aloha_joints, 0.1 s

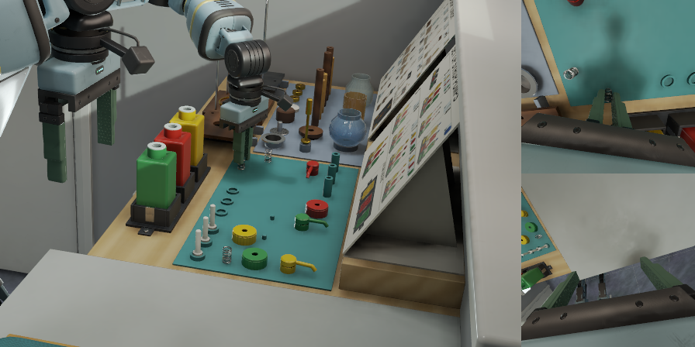R joints 139 53 -86 109 -70 106 -121, 443 -263 309, 0 0 -100, 0 -100 0, 110. L joints 122 73 -113 110 85 -72 24, 438 404 30, 0 0 -100, -24 -97 0, 14. Torso joints 406. Base. Camera 887 -1062 717, -24 87 -43, 95 30 6
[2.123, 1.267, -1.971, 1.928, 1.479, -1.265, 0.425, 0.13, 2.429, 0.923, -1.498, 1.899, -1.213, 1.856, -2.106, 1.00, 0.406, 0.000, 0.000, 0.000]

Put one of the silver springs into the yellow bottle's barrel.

[2.135, 1.274, -1.962, 1.940, 1.485, -1.284, 0.427, 0.06, 2.429, 0.924, -1.498, 1.900, -1.213, 1.856, -2.106, 1.00, 0.406, 0.000, 0.000, 0.000]
